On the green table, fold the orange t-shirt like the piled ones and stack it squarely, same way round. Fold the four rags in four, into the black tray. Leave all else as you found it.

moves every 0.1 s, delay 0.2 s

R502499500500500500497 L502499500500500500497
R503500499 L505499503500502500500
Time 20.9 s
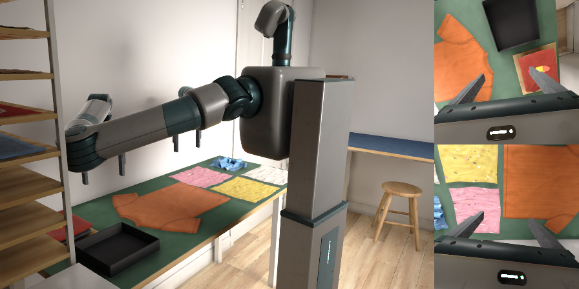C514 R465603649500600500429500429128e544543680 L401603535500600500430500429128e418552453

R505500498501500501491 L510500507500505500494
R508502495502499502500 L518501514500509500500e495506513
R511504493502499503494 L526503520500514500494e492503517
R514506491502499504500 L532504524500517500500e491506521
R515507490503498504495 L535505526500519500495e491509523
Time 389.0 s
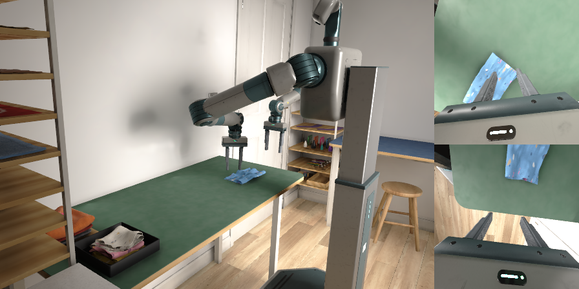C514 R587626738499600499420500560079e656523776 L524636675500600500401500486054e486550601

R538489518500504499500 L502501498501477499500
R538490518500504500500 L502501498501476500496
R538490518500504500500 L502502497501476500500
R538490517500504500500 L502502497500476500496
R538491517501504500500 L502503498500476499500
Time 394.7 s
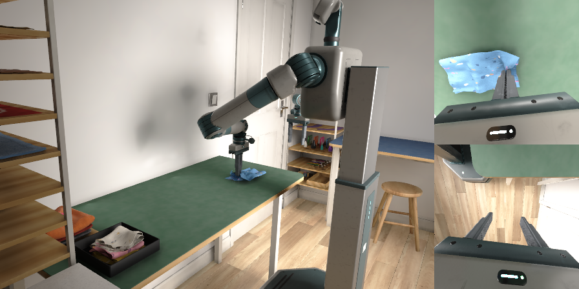C514 R623618755500600499429500570079e699512766 L531645681501600501441501420002e495564604

L497501496
L495504492
L493506489
L492507487
L492507487
L493507488
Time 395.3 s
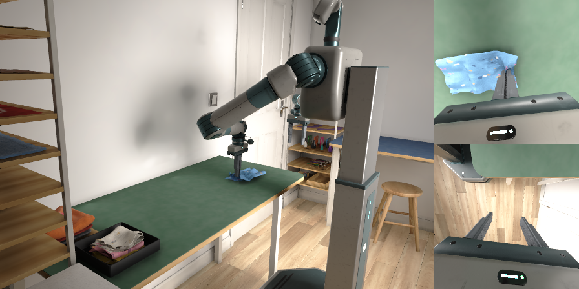C514 R623618755500600499429500570079e699512766 L529647679501600501441501420002e495564602

L494507489
L495506491
L496504493
hold
hold
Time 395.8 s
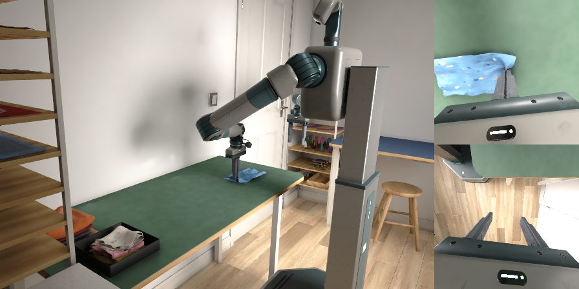C514 R623618755500600499429500570079e699512766 L527650675501600501440501420002e494565598

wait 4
L500500498
hold
hold
L498499496501500500513
L496499493501500500528
L495499491
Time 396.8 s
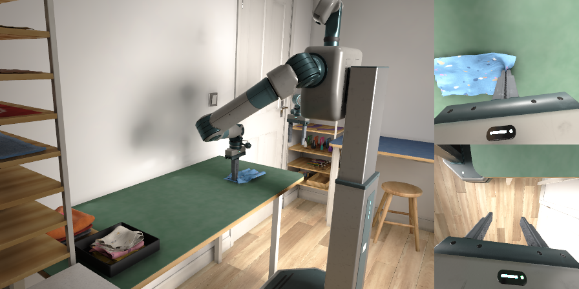C514 R623618755500600499429500570079e699512766 L526650674501600501441501420002e494565597

L495499491500500500500
L496496493
L498493495500500500505
L499489497
L500486499500500500506
